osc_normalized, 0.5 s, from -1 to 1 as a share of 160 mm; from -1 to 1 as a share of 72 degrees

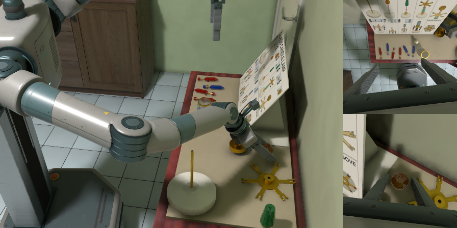R 877 -191 34, 62 16 -77, 26 -97 0, 68. L 706 120 342, 0 0 -100, 0 -100 0, 128. Camera 592 -1168 988, -3 78 -63, 100 2 -2

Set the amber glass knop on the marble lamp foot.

[0.001, -0.001, 0.000, 0.000, 0.000, 0.000, 0.10, 0.000, 0.001, 0.000, 0.000, 0.000, 0.000, -1.00]
